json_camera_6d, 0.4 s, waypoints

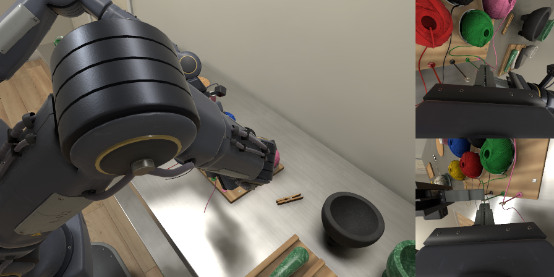R 5 58 692, -33 9 94, 42 91 6, 0. L 25 36 712, 36 93 10, 56 -12 -82, 2. Camera 609, 3 -73 -68
{"right": {"position": [0.005, 0.058, 0.692], "rotation": [0.845, -0.413, 0.339, 0.418, 0.906, 0.062], "gripper": 0.000}, "left": {"position": [0.025, 0.036, 0.712], "rotation": [0.749, -0.348, 0.564, 0.559, -0.125, -0.819], "gripper": 0.002}}

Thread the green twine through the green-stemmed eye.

{"right": {"position": [0.005, 0.058, 0.692], "rotation": [0.845, -0.414, 0.338, 0.419, 0.906, 0.062], "gripper": 0.003}, "left": {"position": [0.024, 0.035, 0.711], "rotation": [0.749, -0.349, 0.563, 0.558, -0.126, -0.820], "gripper": 0.015}}
